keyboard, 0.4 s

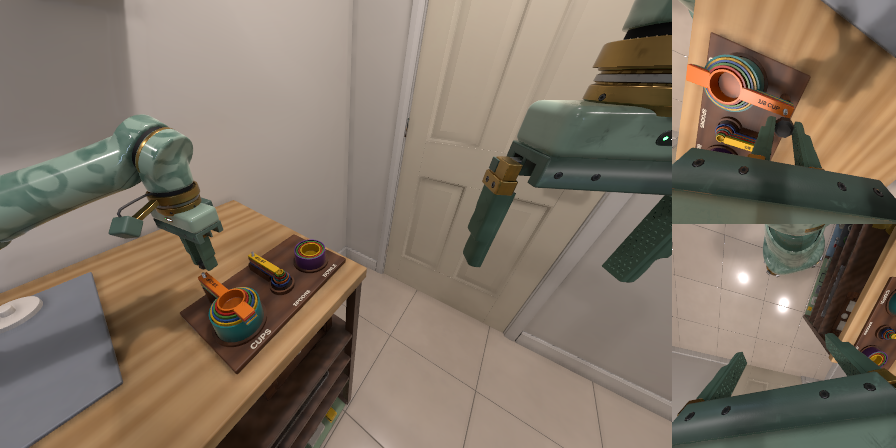R 189 135 150, 0 100 0, -99 0 15, 110. L -254 297 321, 0 100 0, -90 0 44, 24. Base. Camera 413, 0 55 83, 100 0 0

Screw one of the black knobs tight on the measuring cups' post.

L> a3 f1 s9 x24
